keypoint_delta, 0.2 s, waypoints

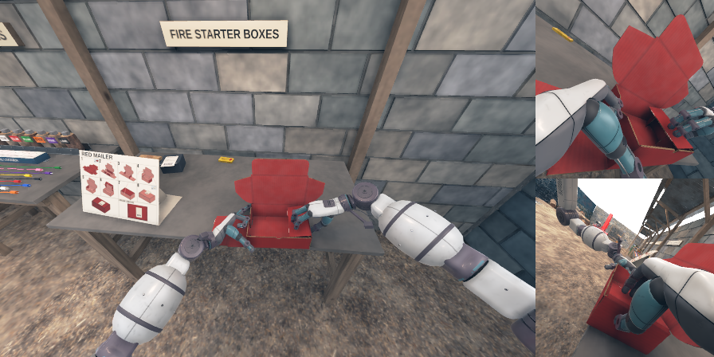R 149 597 442, -42 91 2, -91 -42 2, 52, tips 21 22 153, 29 93 154, 5 96 154. L -57 631 462, 95 30 1, 0 5 -100, 119, tips 25 38 141, 30 -52 80, 6 -188 128. Base. Camera 1457, 0 62 78, 100 0 0

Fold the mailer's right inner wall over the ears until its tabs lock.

R495510499490494498517508497t501507499i500497499m501496500 L500505510492505489508495488t500499500i500500500m500502501 B500500500
